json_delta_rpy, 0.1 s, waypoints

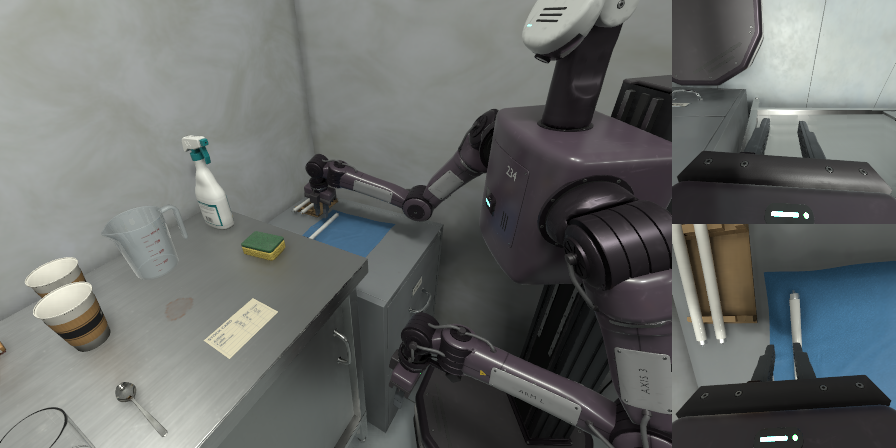R 567 -484 766, 6 -16 -99, -87 48 -13, 26. L 331 139 620, 17 7 -98, 53 83 15, 40. Base. Camera 397 580 1401, 9 -84 -54, -99 -5 -9

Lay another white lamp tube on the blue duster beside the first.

{"right": {"position": {"x": 11.6, "y": -72.1, "z": 18.7}, "rotation": {"roll": -4.2, "pitch": -8.8, "yaw": -1.0}}, "left": {"position": {"x": -0.4, "y": -0.6, "z": 0.7}, "rotation": {"roll": -0.1, "pitch": -0.4, "yaw": 0.3}}}
